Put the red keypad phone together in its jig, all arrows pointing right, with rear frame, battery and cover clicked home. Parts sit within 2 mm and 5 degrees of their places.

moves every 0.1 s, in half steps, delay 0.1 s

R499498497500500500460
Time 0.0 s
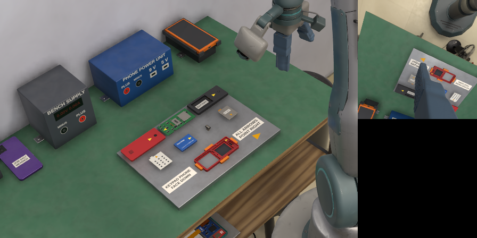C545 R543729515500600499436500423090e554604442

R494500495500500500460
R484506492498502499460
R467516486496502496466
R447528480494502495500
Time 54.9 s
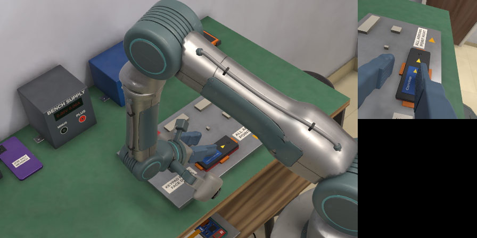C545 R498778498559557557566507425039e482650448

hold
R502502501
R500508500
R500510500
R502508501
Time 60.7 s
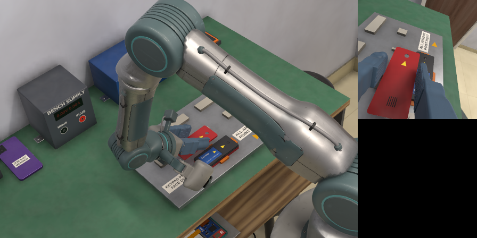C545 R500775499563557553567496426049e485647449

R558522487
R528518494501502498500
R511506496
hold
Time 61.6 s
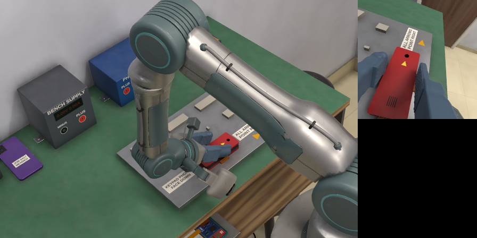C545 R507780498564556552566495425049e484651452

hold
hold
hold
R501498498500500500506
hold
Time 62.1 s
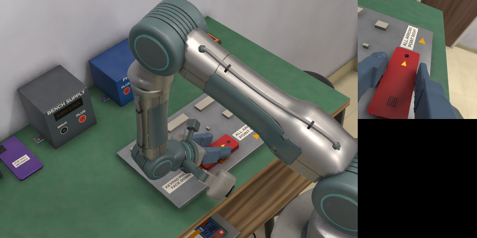C545 R507780498564556552566495425049e484651452

hold
hold
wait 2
R503492499
R503482499
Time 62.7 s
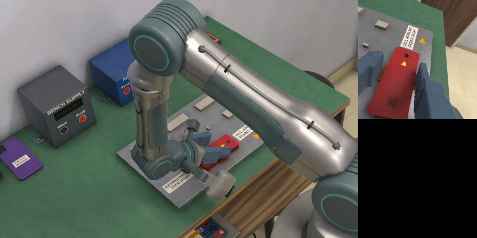C545 R507780498564556552566495425055e484651452

R503476499502500501500
R499480502
R489488508506500505500
R476496517510498512500
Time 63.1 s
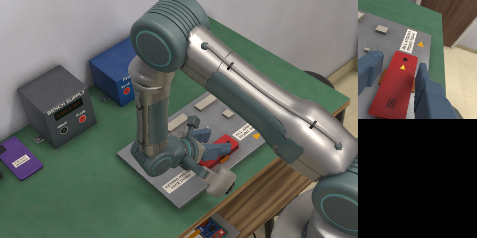C545 R507777498564556553566496425055e485648451

R475500519512498513500
R481502515509498509500
R491502509
hold
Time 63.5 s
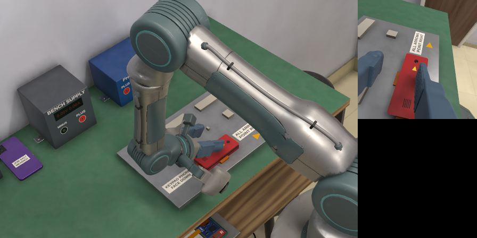C545 R502777502559557557566506425055e485649451

R501500498501500503500
hold
hold
hold
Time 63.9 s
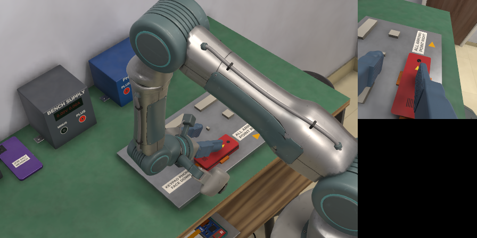C545 R502778502559557558566507425055e485649451

R502502501
R502506501
R502510501
R503510499
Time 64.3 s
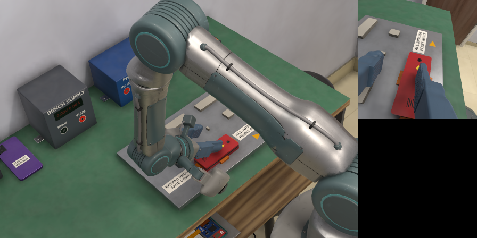C545 R502779502559557558566507425055e484650451

R503512499
R504516500
R504516502
hold
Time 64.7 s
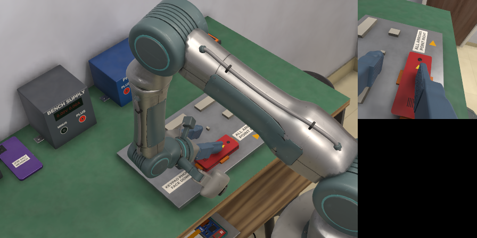C545 R502779502559556558566507425055e484651452

hold
R503504499497500501525
R501492498
R501482498
R502472496
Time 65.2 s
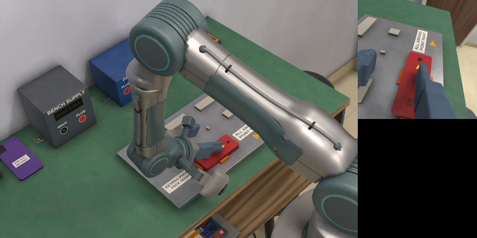C545 R502779502559557557566506425080e485649451

R499458493499500502500
R491444487
R480434477
R472428468
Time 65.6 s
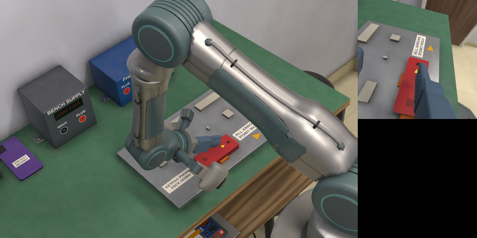C545 R501770500559558557566506425080e488640446

R466426465
R468428466
R474442471
R481456479
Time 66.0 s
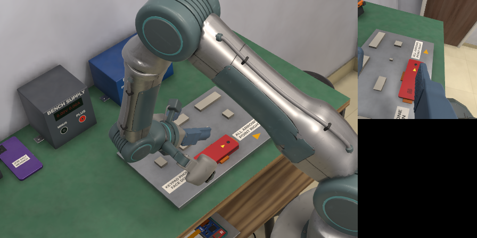C545 R494755493558558557567507426080e491630437

R491476491
hold
hold
hold
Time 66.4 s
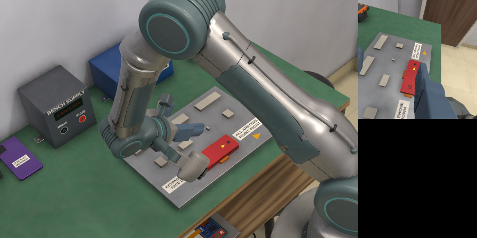C545 R492751492559557557566506425080e492629435

R503498499
hold
hold
hold
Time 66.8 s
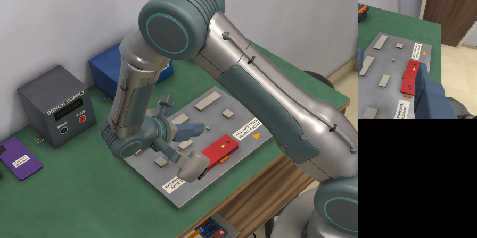C545 R492751492559557557566506425080e492629435

R503498499
hold
hold
hold
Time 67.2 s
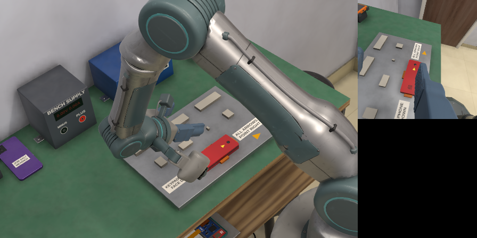C545 R492751492559557557566506425080e492629435

done
